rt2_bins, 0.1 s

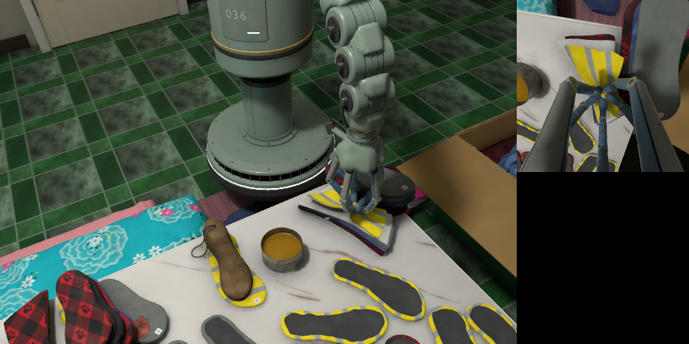R 486 362 46, 0 -1 -100, 2 100 -1, 8, tips 0 -9 190, 12 -4 189, 6 8 191, -7 9 191, -8 -3 191. Camera 1185 435 807, -67 -28 -68, -32 95 -7

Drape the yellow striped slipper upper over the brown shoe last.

0 128 128 138 128 128 128 182 128 128 128 128 128 128 128 128 128 128 128 128 128 128 128
